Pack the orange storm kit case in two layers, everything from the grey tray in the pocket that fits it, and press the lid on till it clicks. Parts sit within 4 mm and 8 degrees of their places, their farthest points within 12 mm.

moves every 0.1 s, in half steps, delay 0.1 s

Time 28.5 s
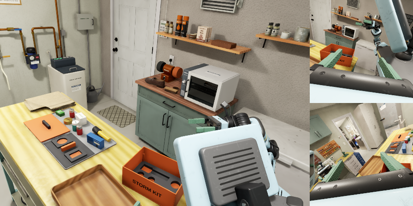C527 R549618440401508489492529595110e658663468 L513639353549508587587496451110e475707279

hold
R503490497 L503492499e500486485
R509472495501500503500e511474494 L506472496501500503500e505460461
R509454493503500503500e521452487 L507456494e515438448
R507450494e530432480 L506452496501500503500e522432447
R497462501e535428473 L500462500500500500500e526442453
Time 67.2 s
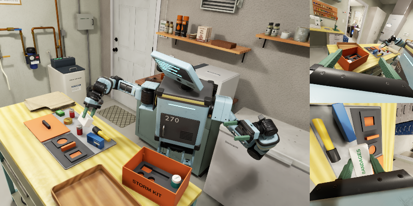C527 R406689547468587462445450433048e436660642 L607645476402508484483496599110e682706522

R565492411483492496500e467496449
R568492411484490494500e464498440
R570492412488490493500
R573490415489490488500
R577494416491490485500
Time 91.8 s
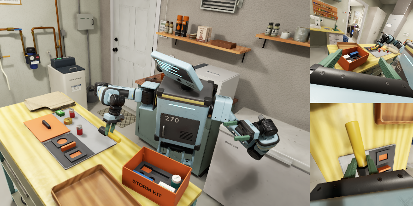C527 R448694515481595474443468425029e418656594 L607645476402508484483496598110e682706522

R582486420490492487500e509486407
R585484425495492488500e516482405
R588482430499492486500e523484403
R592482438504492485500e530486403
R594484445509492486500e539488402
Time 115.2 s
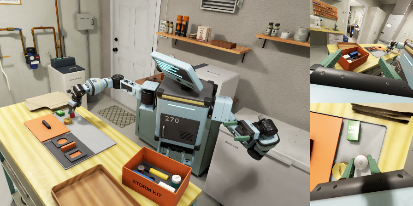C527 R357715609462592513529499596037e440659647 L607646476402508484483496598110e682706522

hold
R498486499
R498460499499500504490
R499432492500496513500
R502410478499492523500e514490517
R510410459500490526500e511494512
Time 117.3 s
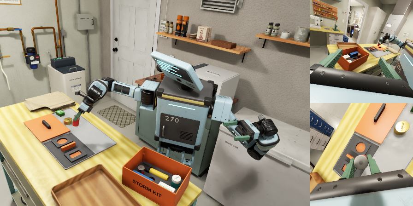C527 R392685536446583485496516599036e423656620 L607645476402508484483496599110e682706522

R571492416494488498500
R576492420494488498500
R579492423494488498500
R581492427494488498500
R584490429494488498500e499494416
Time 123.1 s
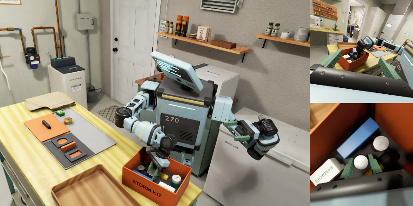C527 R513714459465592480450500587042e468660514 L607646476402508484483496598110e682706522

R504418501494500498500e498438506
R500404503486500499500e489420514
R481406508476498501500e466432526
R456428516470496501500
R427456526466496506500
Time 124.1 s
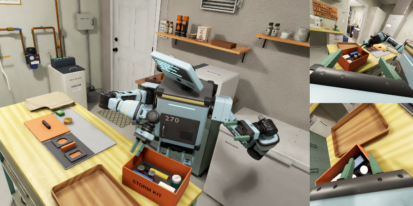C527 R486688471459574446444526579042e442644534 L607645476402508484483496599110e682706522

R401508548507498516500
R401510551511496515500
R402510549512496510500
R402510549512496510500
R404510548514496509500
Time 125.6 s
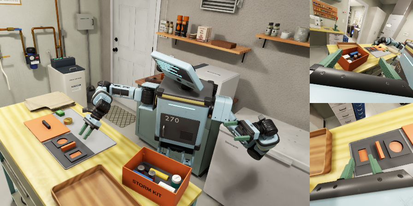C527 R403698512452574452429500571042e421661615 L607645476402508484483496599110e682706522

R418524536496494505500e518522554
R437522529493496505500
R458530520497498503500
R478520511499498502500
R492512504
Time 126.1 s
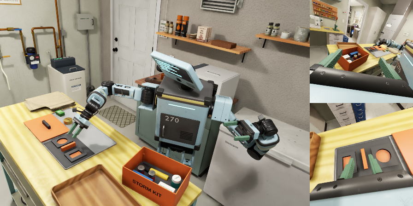C527 R388704519452571448427500568042e424664623 L607645476402508484483496598110e682706522

R497506500499500502500
hold
R500502500
hold
hold
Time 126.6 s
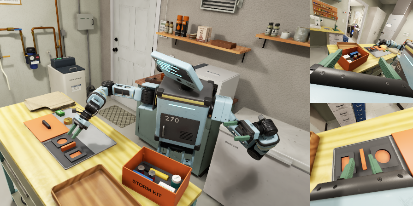C527 R388705519451570448427500568042e425665624 L607645476402508484483496599110e682706522

hold
R495514496500500500495
R492530491
R490542487
R487546484
R486548486
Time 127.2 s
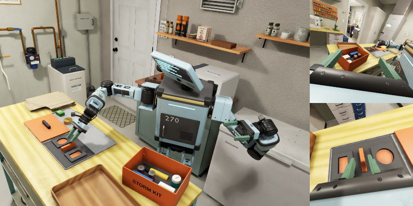C527 R386712517451570448427500568037e424664622 L607645476402508484483496598110e682706522

R486546486
R490536487
R492528491
R495516496
R498510499
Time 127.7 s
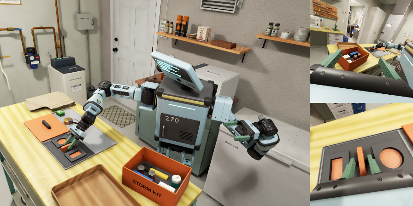C527 R383722514451570448427499568037e422663616 L607645476402508484483496598110e682706522

hold
hold
R498500499
hold
hold
hold
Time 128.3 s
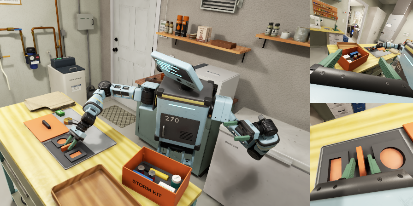C527 R383723514451570448427500568037e421663615 L607645476402508484483496599110e682706522

R500500500500500500471
hold
hold
hold
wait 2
R501486498
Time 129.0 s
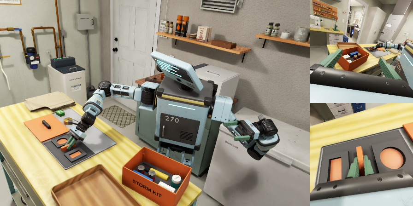C527 R383723514451570448427500568015e421663615 L607645476402508484483496599110e682706522

R501458498
R508430494500498500500
R519410487501496498500
R535408477501496498500
R558420465
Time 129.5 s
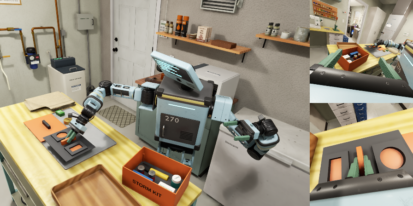C527 R385707511453571447425500567015e422662617 L607645476402508484483496599110e682706522

R574440457500496500500
R585456451498494499500
R592470448500494497500
R594480448501496498500
R594482448501496498500
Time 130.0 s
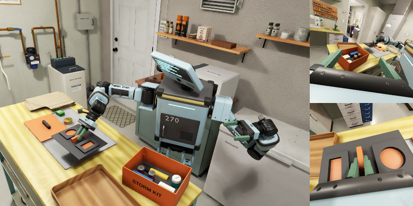C527 R407694499456571446423501564015e419659606 L607645476402508484483496599110e682706522

R596484452501494498500e494474428
R600484458498494499500e500466428
R600484463498496499500e503470427
R602486467501496498500e506476420
R604486471501494498500e511474421
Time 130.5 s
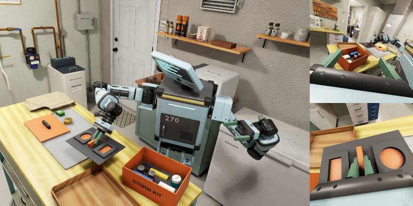C527 R434689487459572444420501560015e418652587 L607645476402508484483496599110e682706522

R604486477501494498500e515470425
R605484483498494499500
R607486487500496497500
R607488490501496498500
R607484492501494498500e542468418
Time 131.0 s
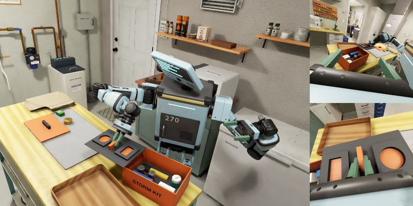C527 R466685481462572442417502556015e425643559 L607646476402508484483496598110e682706522

R606486497501494498500e548466420
R607486500e553468420
R607488500501496498500e562472422
R605490498501494498500e565476427
R597498499501494498500e567482434
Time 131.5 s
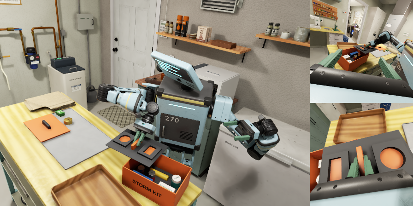C527 R492682481465573441415503553015e438636542 L607645476402508484483496599110e682706522

R581504499e559490445
R562506500498496499500e549494460
R540512499
R518512500
R507508501
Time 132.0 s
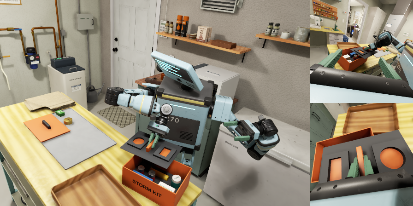C527 R510684480468573440414503551015e452634528 L607646476402508484483496598110e682706522

hold
hold
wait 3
R508500481
R516502461
R523504444
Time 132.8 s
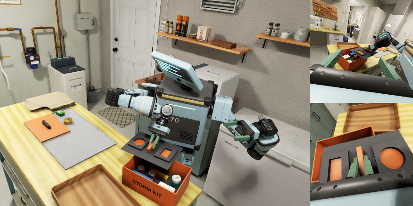C527 R511684478468573440414503551015e455635525 L607645476402508484483496599110e682706522

R528504435
R529504433
R528504435
R525506445
R520508457
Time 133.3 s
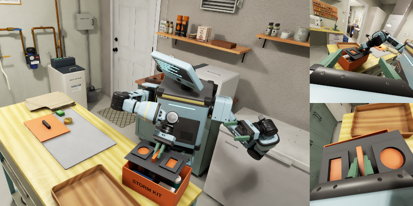C527 R518686462467574441414503551015e463637520 L607645476402508484483496598110e682706522

R512512473
R505516488
R500518497e501502498
R496516499
R491512498
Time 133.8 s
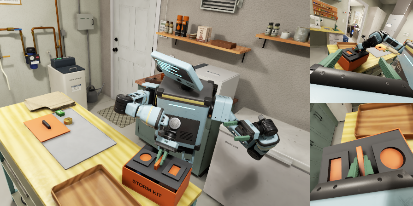C527 R520690455468573440414503551015e468640517 L607645476402508484483496598110e682706522

R488508495
R491514498497498503500
R497520500496498507500
R502528501496500507500
R503530500495500506500
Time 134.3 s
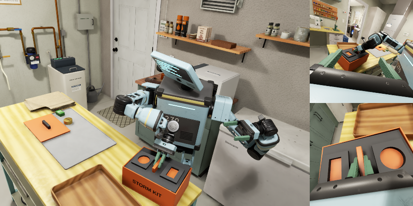C527 R519694455466572439413501550015e467641517 L607645476402508484483496598110e682706522

R502530501
R502528501499500502500
R500526500
R500524500
R502514501
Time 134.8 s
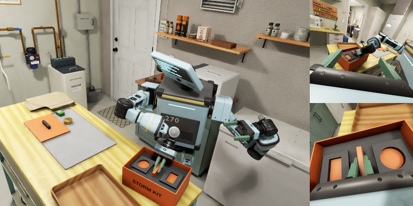C527 R519703455464569437413500550015e469647515 L607645476402508484483496599110e682706522

hold
hold
R500502500500500500529
hold
hold
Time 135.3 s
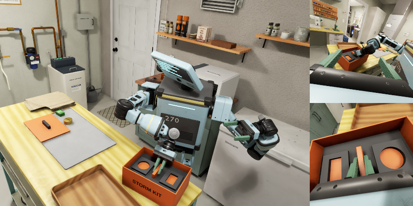C527 R519704455464570438413500550025e469647515 L607645476402508484483496599110e682706522

hold
R500484500
R497458500
R494428501500502500500e495456512
R492406504500504500500e496444515
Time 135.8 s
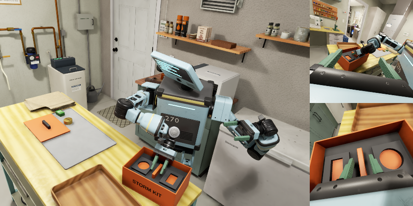C527 R519700455464569438413500550044e468645515 L607645476402508484483496599110e682706522

R473408511500508500500
R436432525502516501500
R410456534500520500500
R396482539501522498500
R393498542501522498500e430498551
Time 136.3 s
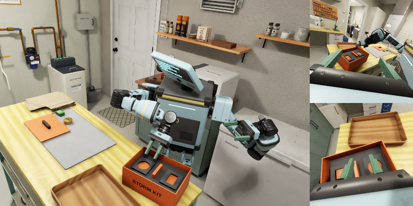C527 R507680460457569442419500559044e460634523 L607645476402508484483496599110e682706522

R392504543500522500500e430500557
R395506543502522501500e436508556
R395510543502522501500e439510559
R393510544500522500500
R393510544501522498500
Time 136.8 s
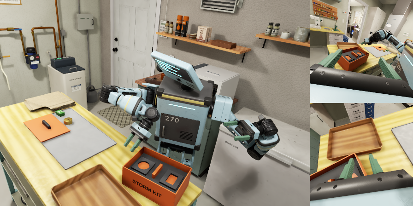C527 R477681471447570452433499574044e441635538 L607645476402508484483496599110e682706522

R396508544501520498500
R396508544500520500500
R397508547502522501500e459516572
R398510548502522501500e464516572
R400508550500522500500e467520574
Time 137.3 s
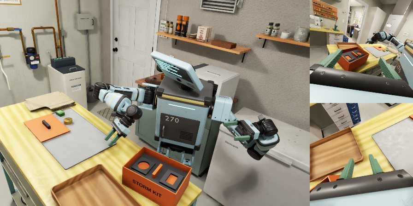C527 R448683484439571464449499586044e427641558 L607645476402508484483496599110e682706522

R403510552501522498500e472526572
R403506555500522500500e476520576
R405510559500522500500
R407510563500520500500
R410510566501520498500
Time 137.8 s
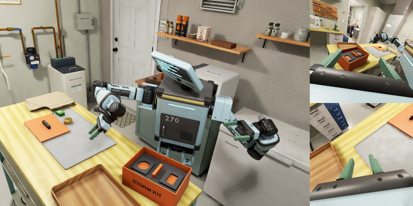C527 R421686499434571478468500595044e420647578 L607645476402508484483496599110e682706522

R411508567500522500500
R413510571500522500500
R416512574500522500500
R419510576500522500500
R421508580500522500500
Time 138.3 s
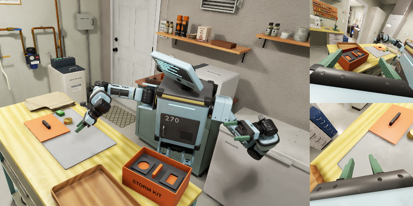C527 R397689518431572491487500599044e418655598 L607645476402508484483496599110e682706522

R425510581501520498500
R429510584501520498500
R432510586500522500500e515526554
R435510589500522500500e515528551
R436510590500520500500e515526548
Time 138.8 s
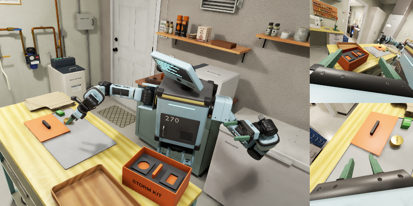C527 R377691541432573506507499600044e421662614 L607645476402508484483496599110e682706522

R439508593500520500500e517524545
R445512595500522500500e518520541
R448514595500522500500e518518535
R445510595500522500500e517518532
R447510596501520498500
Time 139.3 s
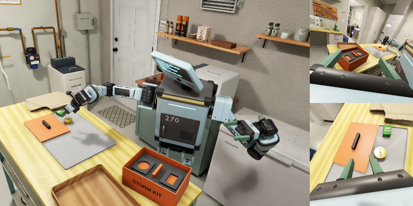C527 R361694567435573519527500596044e426668626 L607645476402508484483496599110e682706522

R448508595500520500500
R448510595500522500500
R449512593500522500500
R452516590500520500500e505510507
R454520584500520500500
